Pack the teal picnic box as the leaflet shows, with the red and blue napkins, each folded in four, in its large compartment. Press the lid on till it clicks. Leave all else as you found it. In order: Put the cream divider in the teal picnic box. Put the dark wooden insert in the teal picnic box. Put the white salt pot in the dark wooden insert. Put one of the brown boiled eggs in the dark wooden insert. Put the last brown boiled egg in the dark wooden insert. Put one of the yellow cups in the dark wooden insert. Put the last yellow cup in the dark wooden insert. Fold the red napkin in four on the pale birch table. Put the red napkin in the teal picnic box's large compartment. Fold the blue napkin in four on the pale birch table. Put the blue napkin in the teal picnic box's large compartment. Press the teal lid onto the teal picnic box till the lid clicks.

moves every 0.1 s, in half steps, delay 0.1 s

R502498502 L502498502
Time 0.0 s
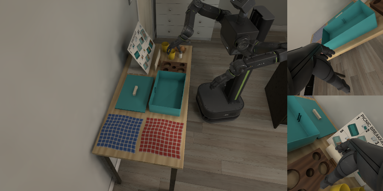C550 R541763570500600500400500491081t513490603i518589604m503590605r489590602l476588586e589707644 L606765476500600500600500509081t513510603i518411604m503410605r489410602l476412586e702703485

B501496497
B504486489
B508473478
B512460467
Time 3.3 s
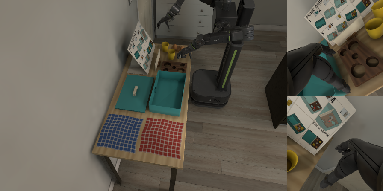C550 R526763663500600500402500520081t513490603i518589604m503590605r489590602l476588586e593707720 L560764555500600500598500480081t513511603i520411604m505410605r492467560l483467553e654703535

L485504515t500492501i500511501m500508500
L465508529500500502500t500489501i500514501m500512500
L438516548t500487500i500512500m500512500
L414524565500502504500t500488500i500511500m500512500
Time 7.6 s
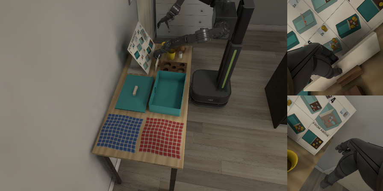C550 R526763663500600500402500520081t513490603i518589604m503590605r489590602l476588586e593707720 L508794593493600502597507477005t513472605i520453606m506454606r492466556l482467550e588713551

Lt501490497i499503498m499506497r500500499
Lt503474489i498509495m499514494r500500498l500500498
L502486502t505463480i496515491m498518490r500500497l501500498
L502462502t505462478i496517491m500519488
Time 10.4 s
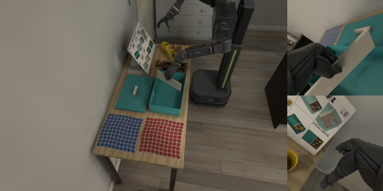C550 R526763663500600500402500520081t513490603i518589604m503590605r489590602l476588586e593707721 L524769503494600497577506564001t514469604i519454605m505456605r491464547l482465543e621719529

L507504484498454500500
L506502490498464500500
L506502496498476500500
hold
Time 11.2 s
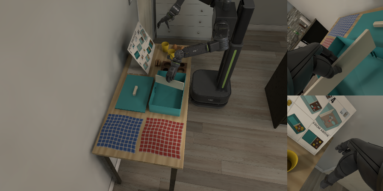C550 R526763663500600500402500520081t513490603i518589604m503590605r489590602l476588586e593707721 L525770500496600494556507583001t513469604i519454605m505456605r491464547l482465543e616717532

hold
hold
L506496502
hold
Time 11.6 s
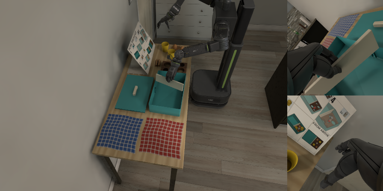C550 R526763663500600500402500520081t513490603i518589604m503590605r489590602l476588586e593707721 L525770500496600494556507582002t513469604i519455605m506456605r491464547l482465543e616717532

hold
hold
hold
L500502500500506496500i497517491m497520486
L498506500500510492500
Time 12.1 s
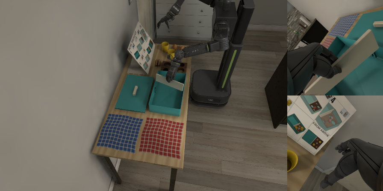C550 R526763663500600500402500520081t513490603i518589604m503590605r489590602l476588586e593707721 L525770500496600494556507582002t513469604i519455605m506456605r491464547l482465543e616717532

L498516500500506492500
L500522500498496496500
L502524502498480498500
L504522502500468500500
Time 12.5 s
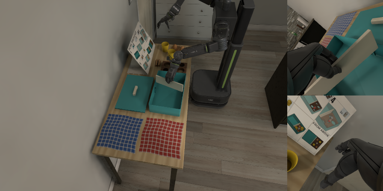C550 R526763663500600500402500520081t513490603i518589604m503590605r489590602l476588586e593707721 L525773500500600494558505582001t512469604i518455605m506456605r491464547l482465543e614718532

L504518502500460500500
L504516502500458500500
L504514500500462500500
L504510502500468500500
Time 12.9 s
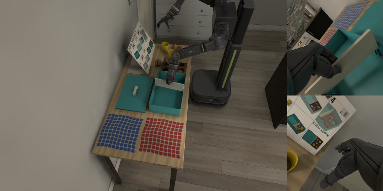C550 R526763663500600500402500520081t513490603i518589604m503590605r489590602l476588586e593707721 L525777499501600494539505592001t512469604i518455605m506456605r491464547l482465543e609717534

L504506502
hold
hold
hold
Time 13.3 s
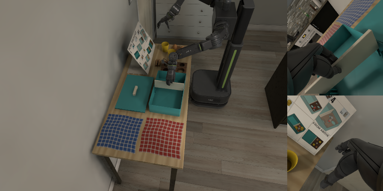C550 R526763663500600500402500520081t513490603i518589604m503590605r489590602l476588586e593707721 L525778500502600494529505596001t512470604i518455605m506456605r491464547l482465543e605716537

Lm497521485
hold
L504500502
L504506506
L504512506
L504516506
L504518504
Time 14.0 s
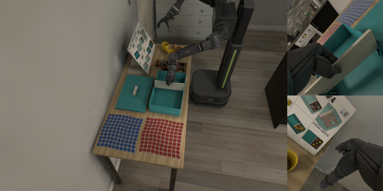C550 R526763663500600500402500520081t513490603i518589604m503590605r489590602l476588586e593707721 L525779500502600494529505596001t512470604i518455605m506456605r491464547l482465543e604716537

L504518504
L504514502
L504508502
hold
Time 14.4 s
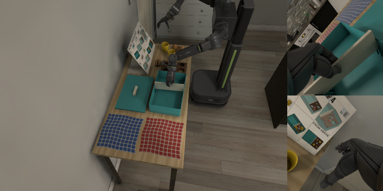C550 R526763663500600500402500520081t513490603i518589604m503590605r489590602l476588586e593707721 L525782500502600494529505596001t512470604i518455605m506456605r491464547l482465543e604717537

Lt501465480i498516492m497521485
hold
hold
L504490502
L504482502
